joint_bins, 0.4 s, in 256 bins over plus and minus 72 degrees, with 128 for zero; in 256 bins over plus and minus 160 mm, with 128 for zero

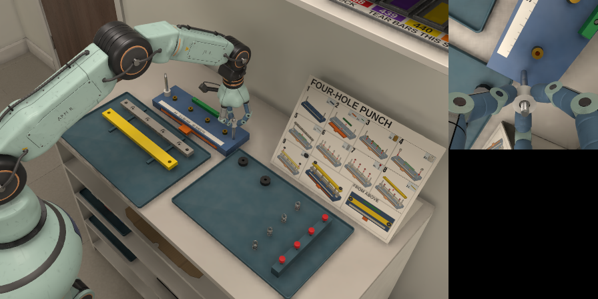R joints 6 58 59 0 58 -7, 655 -74 110, 1 -1 -100, 100 2 1, 17, tips 0 -16 146, 15 8 146, -15 9 146. Torso joints 319. Base. Camera -131 -816 1125, 49 48 -73, 70 -71 0

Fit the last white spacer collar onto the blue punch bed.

128 137 126 128 121 128 4 128 128 128 128 128 128 128 128 128 128 128 128 128
